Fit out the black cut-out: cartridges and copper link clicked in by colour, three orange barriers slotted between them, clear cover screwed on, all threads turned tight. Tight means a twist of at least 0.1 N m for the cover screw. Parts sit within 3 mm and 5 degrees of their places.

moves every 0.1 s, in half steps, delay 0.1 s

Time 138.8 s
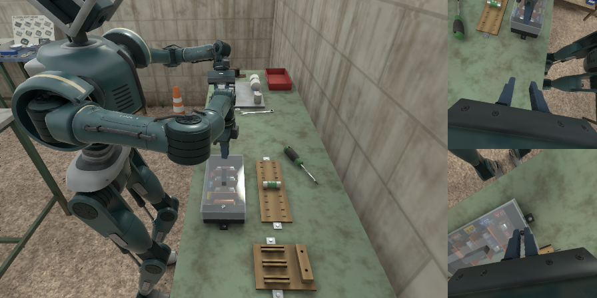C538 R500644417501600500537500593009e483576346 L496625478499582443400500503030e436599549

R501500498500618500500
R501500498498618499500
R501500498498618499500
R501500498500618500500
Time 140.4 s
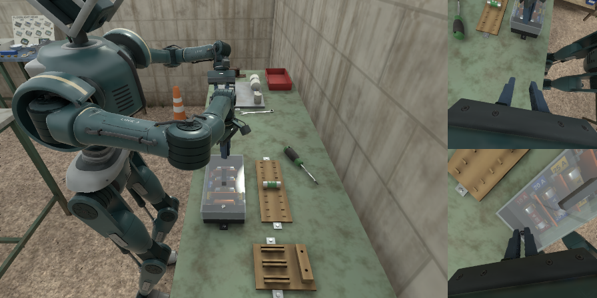C538 R501645417501600500443500418009e482579345 L496625478499582443400500503030e436599549

R500500500500618500500e500500500
R500500500500618500500
R500500500500592500500
R500500500500548500500
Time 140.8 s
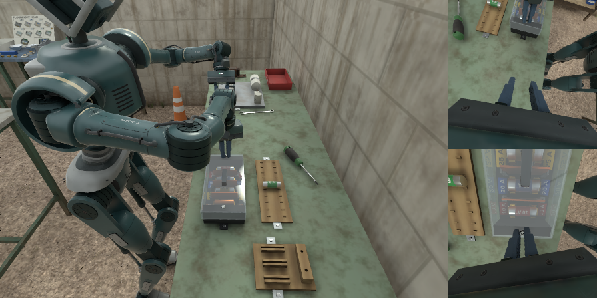C538 R501645417501600499401501486009e482580345 L496625478499582443400500503030e436599549

hold
hold
hold
R500500500500500500510
R500500500500500500508
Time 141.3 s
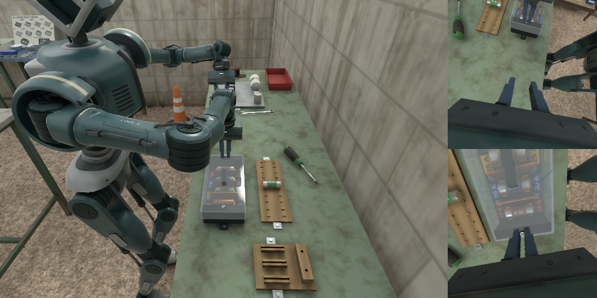C538 R501645417501600499400501498009e482580345 L496625478499582443400500503030e436599549

hold
hold
R500500500500472500500
R500500500500426500500
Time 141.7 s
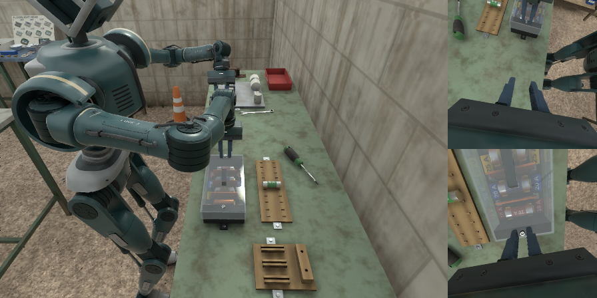C538 R501645417501600499400501498017e482580345 L496625478499582443400500503030e436599549

R500500500500390500500
R500500500500376500500
R500500500500376500500
R500500500499376502500
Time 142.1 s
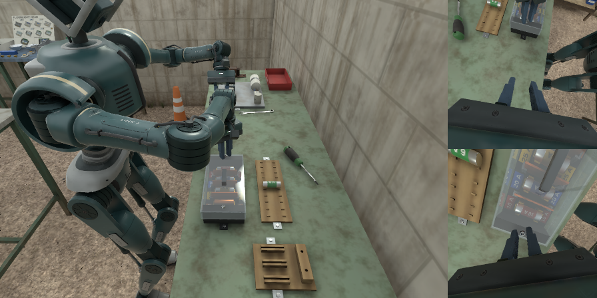C538 R501645417501600499423500437017e482580345 L496625478499582443400500503030e436599549

R500500500499374502500
R500500500500374500500
R500500500500376500500e501488503
R500500500500376500500
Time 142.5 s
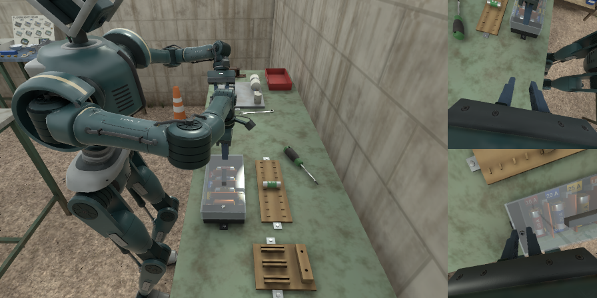C538 R501645417501600499501499400017e483579346 L496625478499582443400500503030e436599549

R500500500502376501500
R500502500500376500500
R500500500500374500500
R500500500500374500500
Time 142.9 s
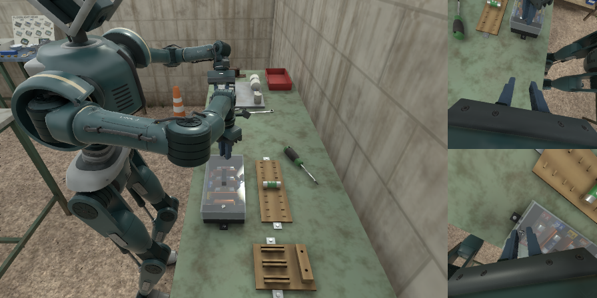C538 R501645417501600499578499437017e483577346 L496625478499582443400500503030e436599549

R500500500499374502500
R500500500499374502500
R500500500500374500500
R500500500500376500500
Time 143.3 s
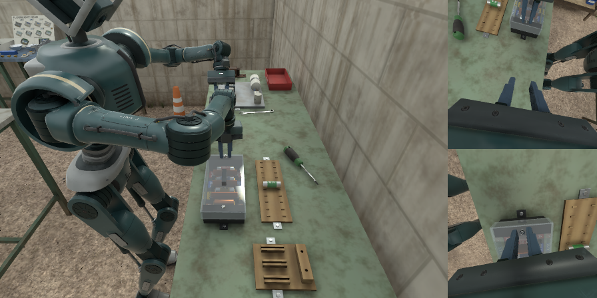C538 R501645417501600499598499522017e483577346 L496625478499582443400500503030e436599549

R500500500500376500500
R500500500500374500500
R500500500500376500500
R500500500499374502500e501490503
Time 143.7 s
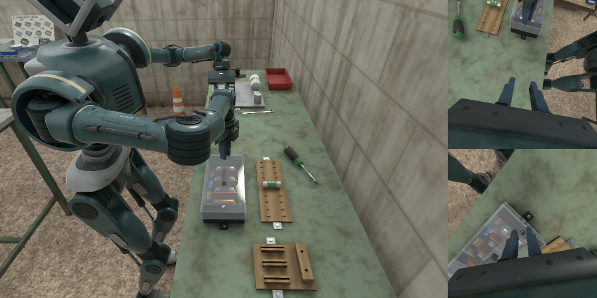C538 R501645417501600500545500589017e483577346 L496625478499582443400500503030e436599549

R500500500499374502500
R500500500500374500500
R500500500500376500500
R500500500500376500500
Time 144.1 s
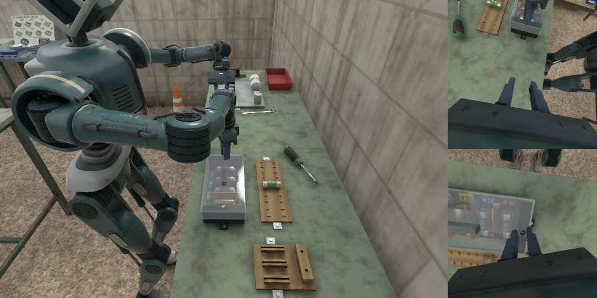C538 R501645417501600500458500591017e483575346 L496625478499582443400500503030e436599549

R500500500500394500500
R500500500500430500500
R500500500500466500483
hold
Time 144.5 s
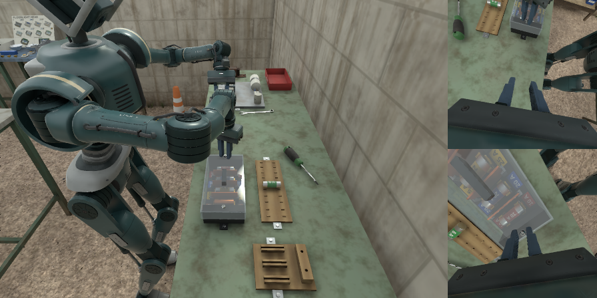C538 R501645417501600500409501541017e483575346 L496625478499582443400500503030e436599549

hold
hold
R500500500500526500500
R500500500500570500500
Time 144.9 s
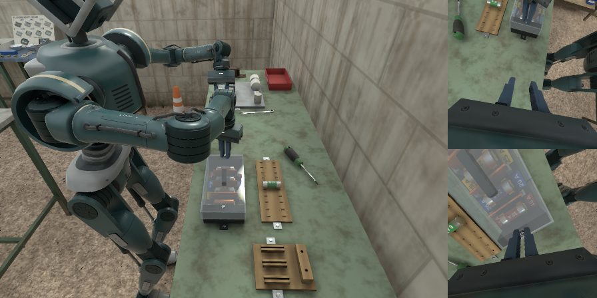C538 R501645417501600500407501536010e483575346 L496625478499582443400500503030e436599549

R500500500500602500500
R500500500500616500500e501494503
R500500500500618500500
R502500501500618500500
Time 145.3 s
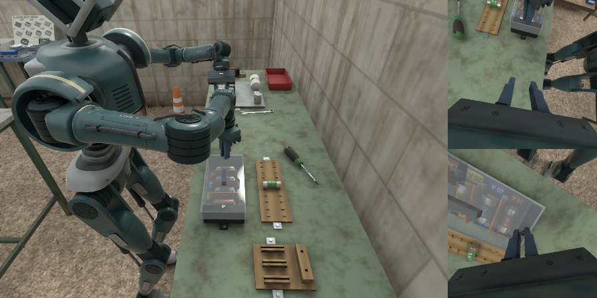C538 R500645417501600500446500584010e483575346 L496625478499582443400500503030e436599549

R502500501500618500500
R503500499500618500500
R501500498500618500500
R501500498498620499500
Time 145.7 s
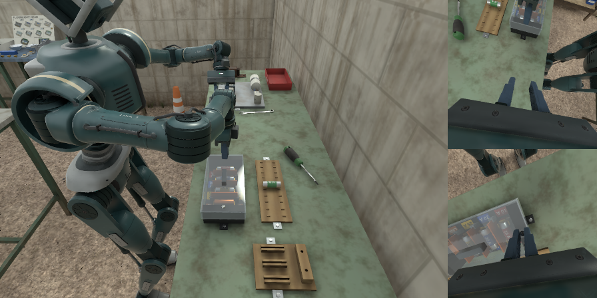C538 R500645417501600500526500597009e483576346 L496625478499582443400500503030e436599549

R501500498498618499500
R501500498498618499500
R501500498500618500500
R501500498500618500500
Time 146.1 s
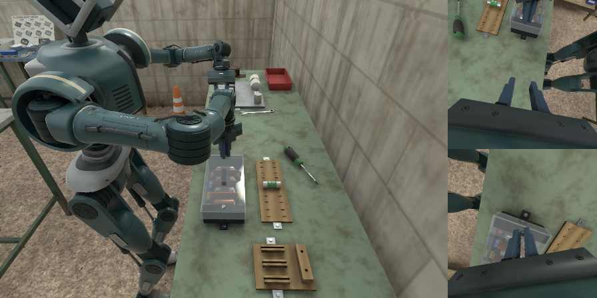C538 R501645417501600500589499545010e483577346 L496625478499582443400500503030e436599549

R501500498498616499500e500500500
R501500498498618499500
R499500497498620499500
R499500497500618500500
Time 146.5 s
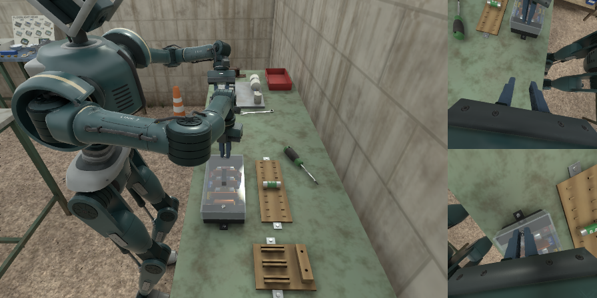C538 R501645417501600499593499463009e483577346 L496625478499582443400500503030e436599549

R499500497500618500500
R499500497500618500500e500500500
R499500497498618499500
R498500499498618499500
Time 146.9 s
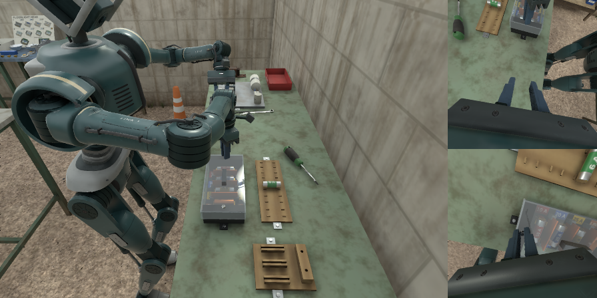C538 R501645417501600500535500406010e483578346 L496625478499582443400500503030e436599549

R498500499500618500500
R498500499500620500500
R498500499500620500500
R498500499500618500500e500500500
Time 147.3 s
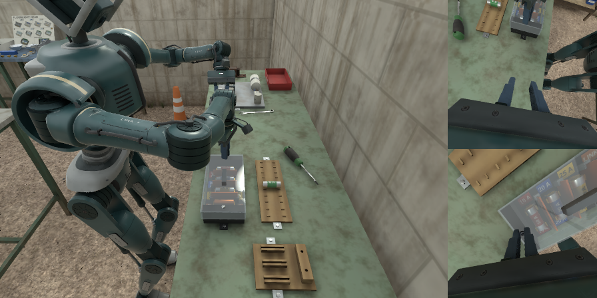C538 R501645417501600500453500412010e482580345 L496625478499582443400500503030e436599549

R498500499500618500500
R500500500500618500500
R500500500500594500500
R500500500500548500500
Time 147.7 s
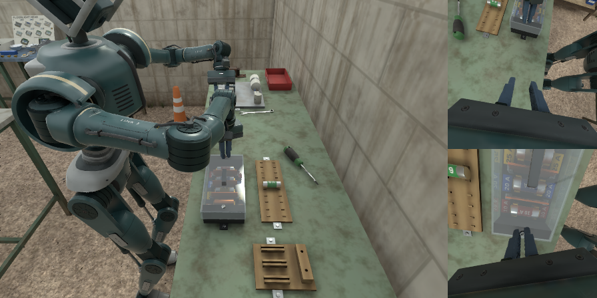C538 R501645417501600500403501476010e482580345 L496625478499582443400500503030e436599549

hold
hold
R500500500500500500510
R500500500500500500508
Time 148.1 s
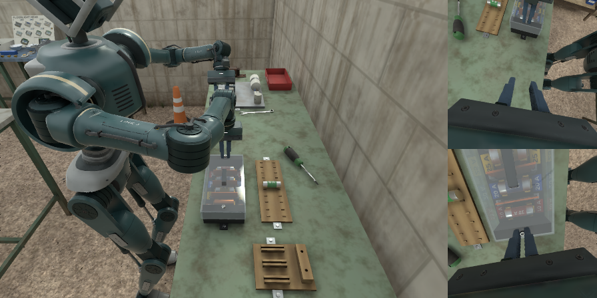C538 R501645417501600500400501497010e482581345 L496625478499582443400500503030e436599549

hold
hold
R499500502500492500500
R500500500500452500500
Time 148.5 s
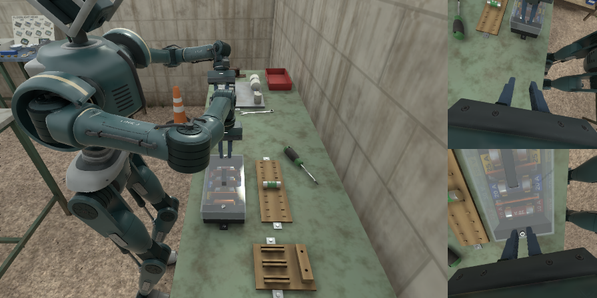C538 R501645417501600500400501497018e482581345 L496625478499582443400500503030e436599549

R500500500500406500500
R500500500500380500500
R500500500500376500500
R500500500500374500500
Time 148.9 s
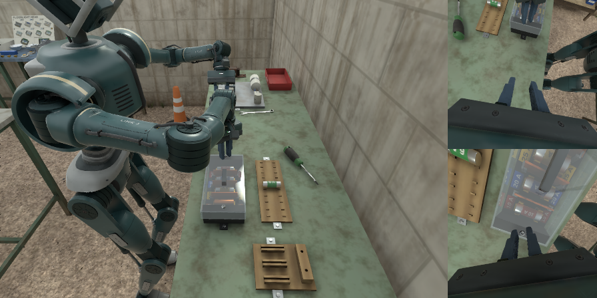C538 R501645417501600500423500436018e482580345 L496625478499582443400500503030e436599549

R500502500500376500500
R500502500500376500500e502486505
R500500500500374500500
R500500500500374500500
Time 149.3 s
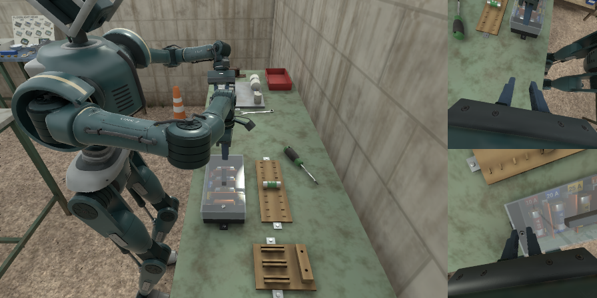C538 R501645417501600500501500400018e482579345 L496625478499582443400500503030e436599549

R500502500500376500500
R500502500500376500500
R498502499498374499500
R499502497498374499500
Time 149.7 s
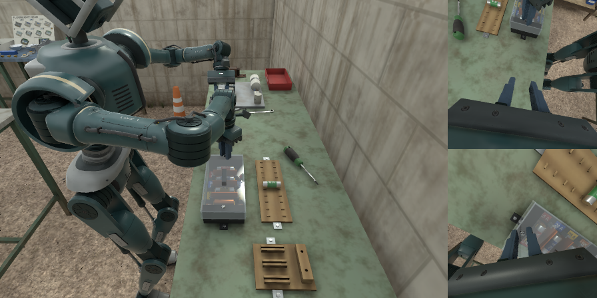C538 R501645417501600500578499437018e483578346 L496625478499582443400500503030e436599549

R499502497499376502500
R498502499499376502500
R500502500500376500500
R500502500500374500500
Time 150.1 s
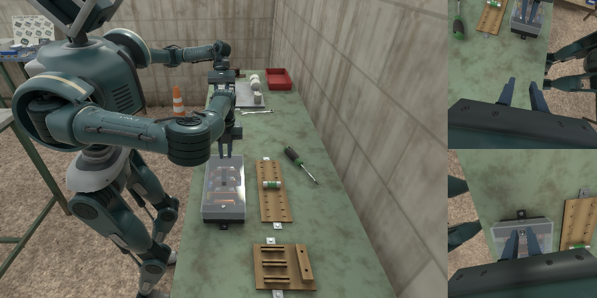C538 R500645417501600500598499521017e483577346 L496625478499582443400500503030e436599549

R501502498500374500500
R501502498500374500500e501488503
R503502499500376500500
R503502499498376499500
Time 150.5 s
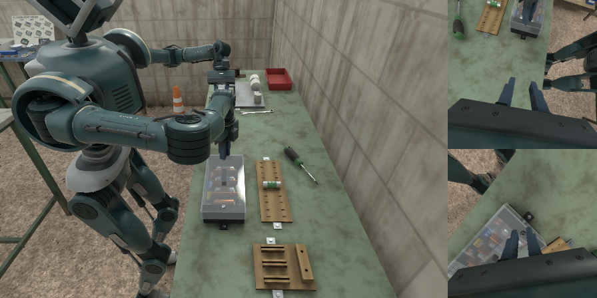C538 R500645417501600500545500589018e483576346 L496625478499582443400500503030e436599549

R502502501500376500500
R497502501500376500500
R498502499500376500500
R500502500500374500500
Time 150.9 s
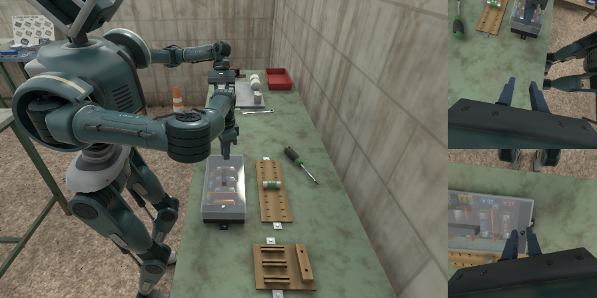C538 R501645417501600500460500592018e483575346 L496625478499582443400500503030e436599549

R501502498499380502500
R500502500500412500500
R502502501500448500483
R501502503500478500500
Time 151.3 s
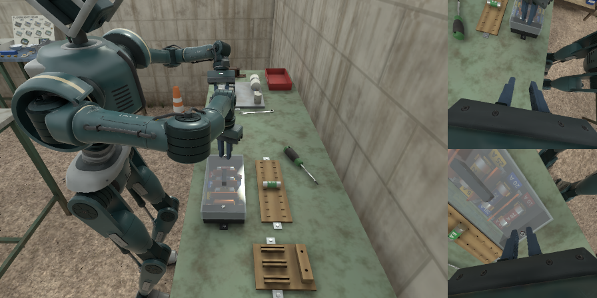C538 R501645417501600500410501543017e483575346 L496625478499582443400500503030e436599549

hold
hold
R500502500500508500500
R500502500500548500500
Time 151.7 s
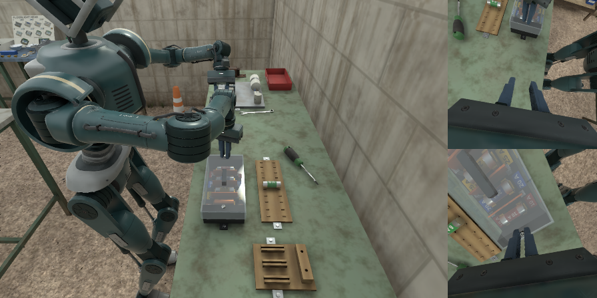C538 R501645417501600500407501537010e483575346 L496625478499582443400500503030e436599549

R500502500500590500500
R502502501500614500500e500500500
R502502501500620500500
R502502501500622500500
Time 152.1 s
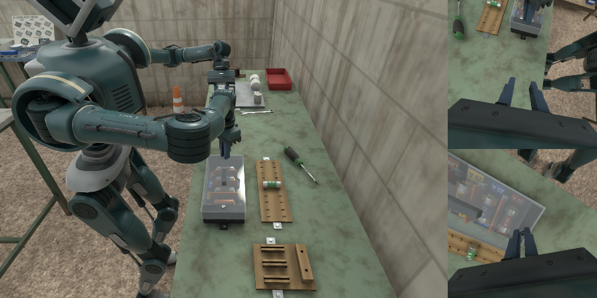C538 R500645417501600500445500583009e483576346 L496624478499582443400500503030e436599549

R502502501500622500500
R503502499500620500500
R503502499500620500500
R503502499500622500500e500500500
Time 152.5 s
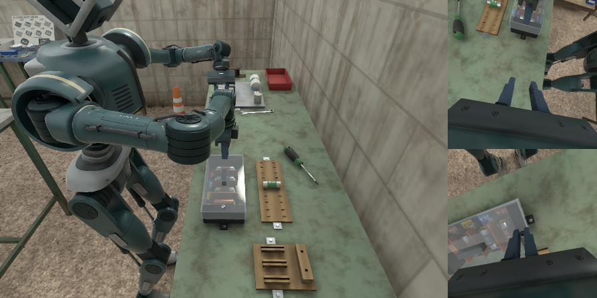C538 R500645417501600500526500597009e483576346 L496625478499582443400500503030e436599549

R503502499500622500500
R501502498498622499500
R501502498498620499500
R501502498498620499500
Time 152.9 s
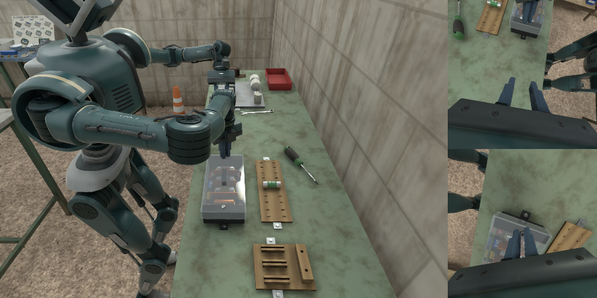C538 R501645417501600500589499545009e483576346 L496625478499582443400500503030e436599549

R501502496498622499500
R501502496500620500500e500500500
R499502497500620500500
R499500497498620499500
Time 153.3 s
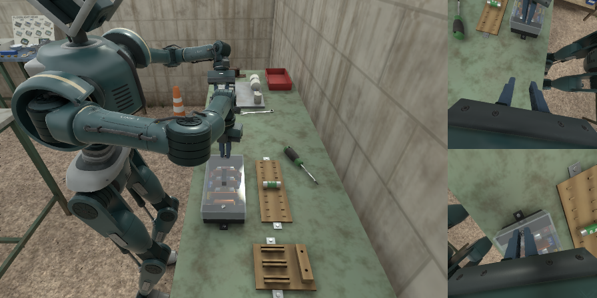C538 R501645417501600500593499464009e483577346 L496625478499582443400500503030e436599549

R499500497498622499500
R499500497498620499500
R499500497498620499500
R499500497500620500500
